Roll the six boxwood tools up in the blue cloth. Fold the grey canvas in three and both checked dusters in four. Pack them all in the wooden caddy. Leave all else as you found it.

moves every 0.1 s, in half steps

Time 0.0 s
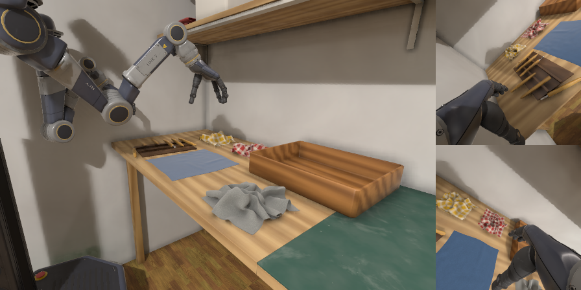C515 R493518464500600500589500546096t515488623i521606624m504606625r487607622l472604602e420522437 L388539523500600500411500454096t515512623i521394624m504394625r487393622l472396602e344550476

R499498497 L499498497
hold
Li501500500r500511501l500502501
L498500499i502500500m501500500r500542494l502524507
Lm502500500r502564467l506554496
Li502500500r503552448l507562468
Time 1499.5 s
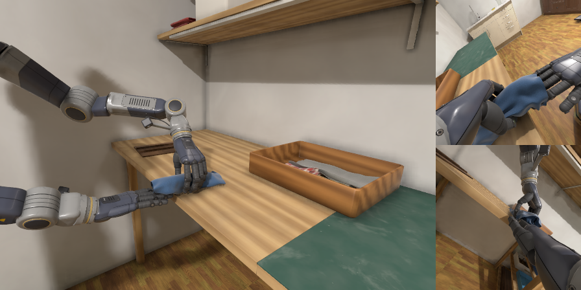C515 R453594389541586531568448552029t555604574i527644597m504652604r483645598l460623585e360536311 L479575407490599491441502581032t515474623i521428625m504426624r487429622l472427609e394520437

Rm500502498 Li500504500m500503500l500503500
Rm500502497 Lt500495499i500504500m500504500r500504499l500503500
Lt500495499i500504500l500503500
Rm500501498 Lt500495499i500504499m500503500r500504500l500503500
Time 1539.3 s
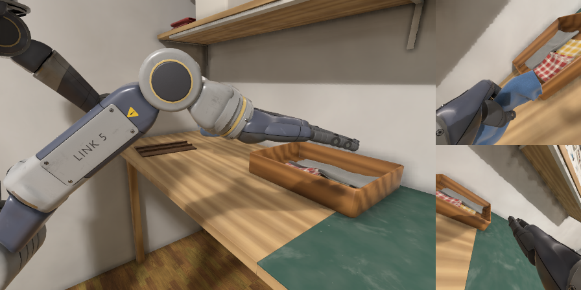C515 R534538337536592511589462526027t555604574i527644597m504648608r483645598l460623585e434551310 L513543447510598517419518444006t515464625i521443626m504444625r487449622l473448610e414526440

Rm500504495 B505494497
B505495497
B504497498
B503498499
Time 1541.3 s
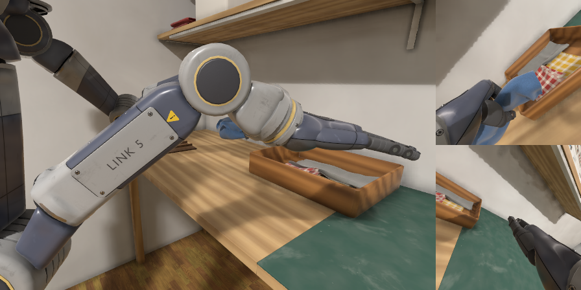C515 R547538328537592510590462523028t555604574i527644597m504650606r483645598l460623585e447551304 L531543439510598517417518448005t515464625i521443626m504444625r487449622l473448610e431526435

B506493496
B506494497
B505495497
B504496497
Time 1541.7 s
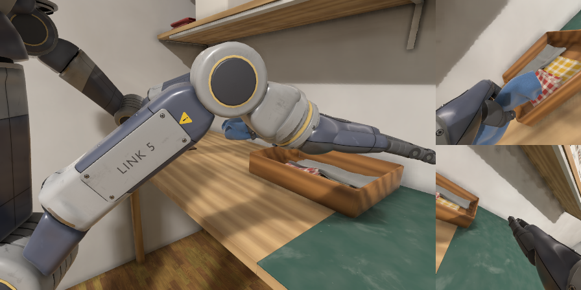C515 R550538325537592509590462522028t555604574i527644597m504650606r483645598l460623585e450551303 L535543436510598517416518448005t515464625i521443626m504444625r487449622l473448610e435526433

B503496498
B503497499
hold
hold
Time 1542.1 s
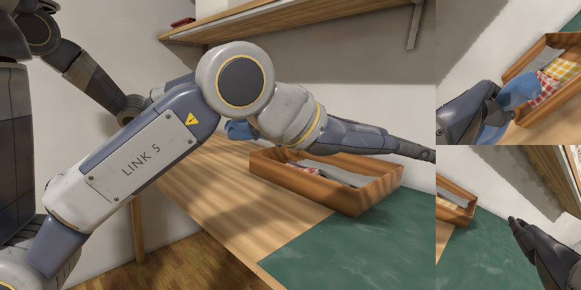C515 R551538324537593509590462522028t555604574i527644597m504650606r483645598l460623585e451551302 L537543435510598517416518449005t515464625i521443626m504444625r487449622l473448610e437526433

B501499500
B502498499
B502497498
B503497498
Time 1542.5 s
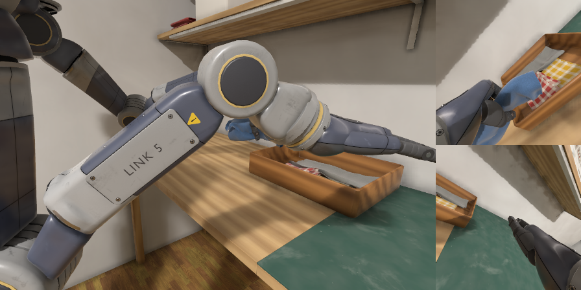C515 R552538324537592509590462522028t555604574i527644597m504650606r483645598l460623585e452551302 L538543435511598517416518449005t515464625i521443626m504444625r487449622l473448610e439526432

B504496498
B505495497
B506494497
L498498499 B507493496
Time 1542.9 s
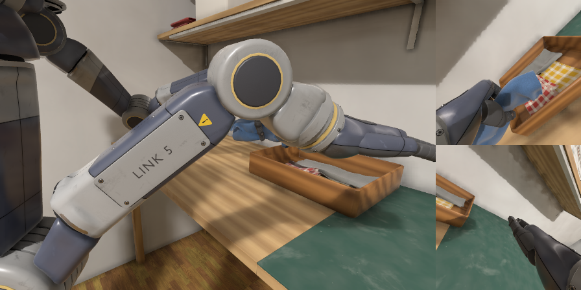C515 R555538322537592509590462521028t555604574i527644597m504650606r483645598l460623585e455551300 L542543433511598517415518450005t515464625i521443626m504444625r487449622l472448610e442526431

B507493496
Rm500499500 B507493496
Rm500503496 B507493496
Rm500504495 B507493496
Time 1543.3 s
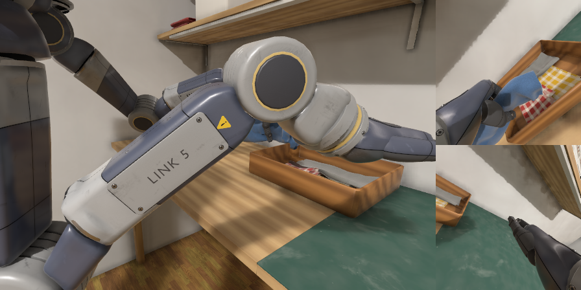C515 R559538318537592508590462520028t555604574i527644597m504649608r483645598l460623585e458551298 L547543430511598517415518451006t515465625i521443626m504444625r487449622l472447610e448526429

B507493496
B507493496
B506494497
Rm500499500 B505494497
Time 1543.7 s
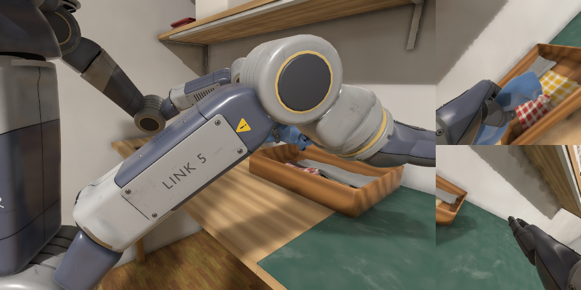C515 R563538315537593508591462519028t555604574i527644597m504650606r483645598l460623585e462551297 L552544427511598516414518452005t515464625i521443626m504444625r487449622l472447610e453526428

Rm500503496 B505495497
B504496497
B503497498
B502498499
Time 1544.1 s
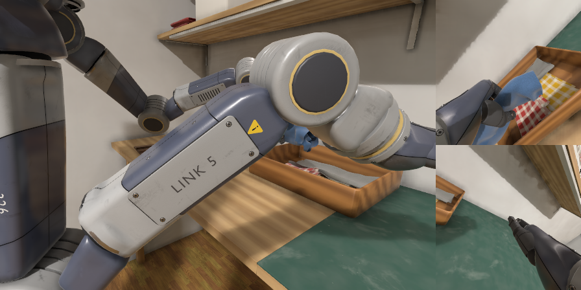C515 R565538313537592507591462518028t555604574i527644597m504650606r483645598l460623585e464551295 L555543425511598516414518452006t515464625i521443626m504444625r487449622l472448610e456526426

B501499500
hold
B501499499
B502498499
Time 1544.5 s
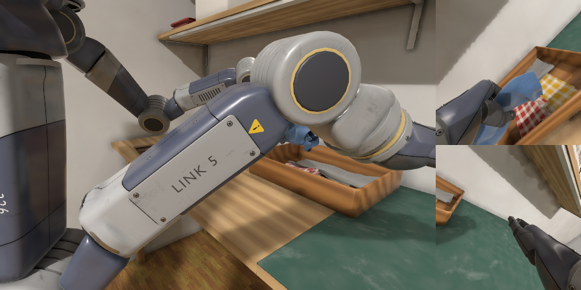C515 R565538313537592507591462518028t555604574i527644597m504650606r483645598l460623585e464551295 L556543425511598516414518453006t515465625i521443626m504444625r487449622l472447610e456526426

B503497498
B504496498
B505495497
B506494497
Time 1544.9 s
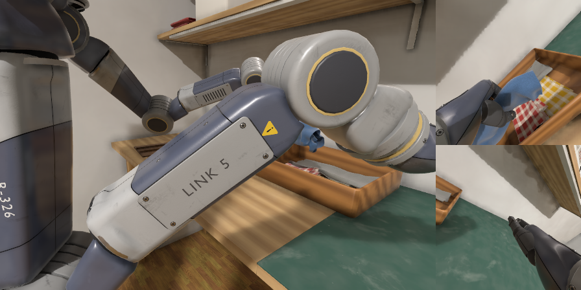C515 R568538311537592507591462517028t555604574i527644597m504650606r483645598l460623585e466551294 L559543423511598516413518453006t515464625i521443626m504444625r487449622l472448610e459526425

B506494497
B506493496
B507493496
B507493496
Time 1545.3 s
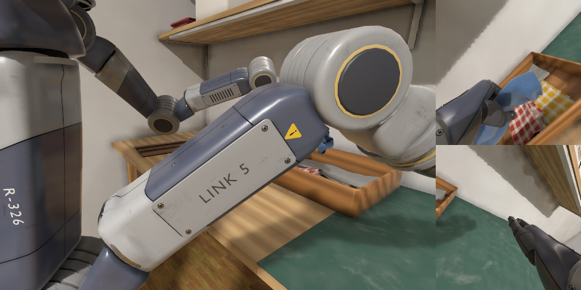C515 R571538308538592507591462516028t555604574i527644597m504650606r483645598l460623585e470551292 L564543420512598516413518454006t515464625i521443626m504444625r487449622l473448610e464526423

B507493496
B507493496
B507493496
B506493496
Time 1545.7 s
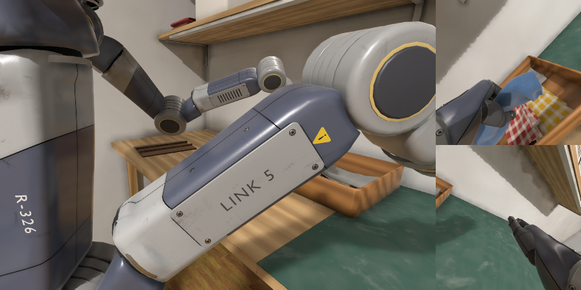C515 R575538304538592506591462515028t555604574i527644597m504650606r483645598l460623585e473551290 L569543416512598516412518455006t515465625i521443626m504444625r487449622l472448610e469526421

B506494497
B505495497
B504496498
B503496498
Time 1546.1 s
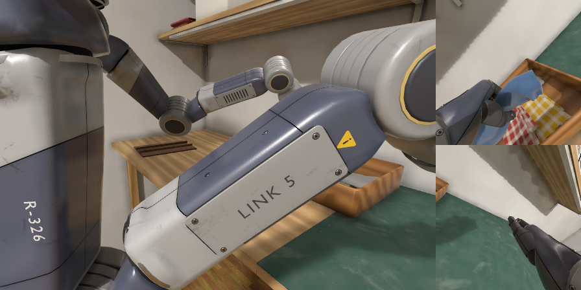C515 R578538302538592506591462514028t555604574i527644597m504650606r483645598l460623585e476551288 L572543414512598516412518456006t515465625i521443626m504444625r487449622l473448610e473526420

B503497498
hold
hold
B501499500
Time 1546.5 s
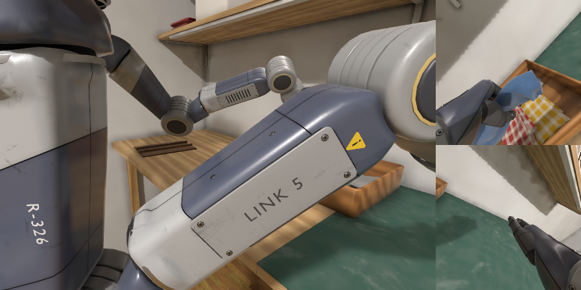C515 R579538301538593506591462514028t555604574i527644597m504650606r483645598l460623585e477551288 L574544413512598516412518456006t515465625i521443626m504444625r487449622l473448610e475526419

B503497499
B504496498
B505495497
B506494496
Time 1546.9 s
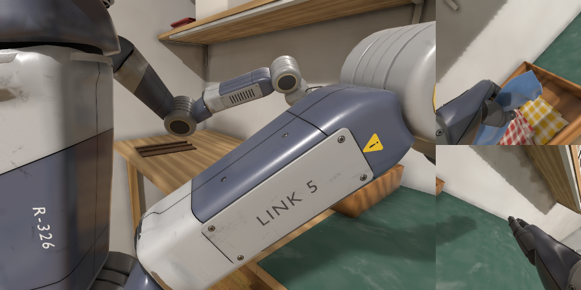C515 R581538299538592505592462513028t555604574i527644597m504650606r483645598l460623585e479551287 L577543411512598516412518457006t515465625i521443626m504444625r487449622l473448610e477526418

B506493496
B506493497
Rm500499500 B507494497
Rm500503496 B507494496
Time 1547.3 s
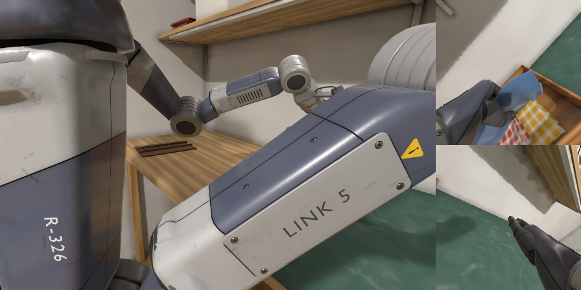C515 R584538296538592505592462512027t555604574i527644597m504648608r483645598l460623585e482551284 L581543408512598516411518458006t515464625i521443626m504444625r487449622l473448610e482526416

Rm500504495 B505495497
B504496498
B503497498
hold
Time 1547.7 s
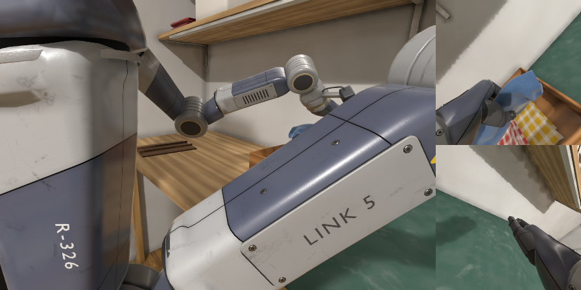C515 R586538294538592505592462512028t555604574i527644597m504650606r483645598l460623585e484551283 L584543406512598516411518458006t515465625i521443626m504444625r487449622l472447610e485526414

Rm500499500
Rm500503496
hold
hold
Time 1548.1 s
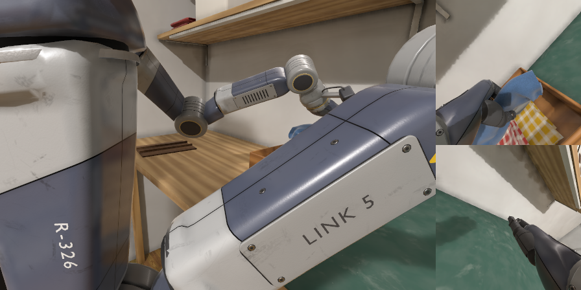C515 R586538294538592505592462512028t555604574i527644597m504650607r483645598l460623585e484551283 L584543406512598516411518458006t515464625i521443626m504444625r487449622l472448610e485526414

hold
hold
hold
hold
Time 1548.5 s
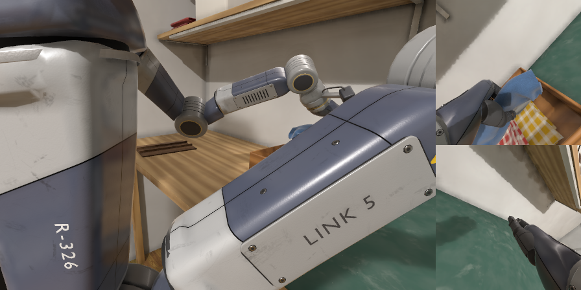C515 R586538294538592505592462512028t555604574i527644597m504650606r483645598l460623585e484551283 L584543406512598516411518458006t515465625i521443626m504444625r487449622l472448610e485526414

hold
hold
hold
hold
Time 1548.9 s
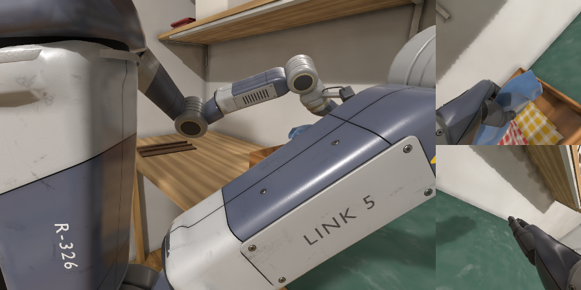C515 R586538294538592505592462512028t555604574i527644597m504650606r483645598l460623585e484551283 L584543406512598516411518458006t515464625i521443626m504444625r487449622l472448610e485526414

hold
hold
hold
hold
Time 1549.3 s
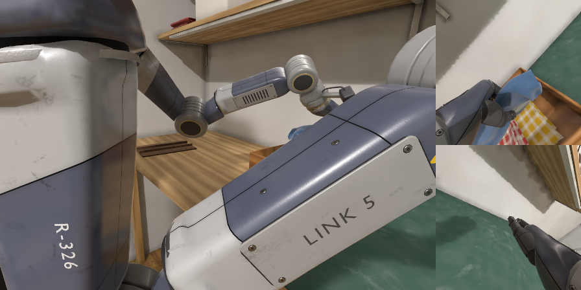C515 R586538294538592505592462512028t555604574i527644597m504650606r483645598l460623585e484551283 L584543406512598516411518458006t515465625i521443626m504444625r487448622l473448610e485526414

hold
hold
hold
hold
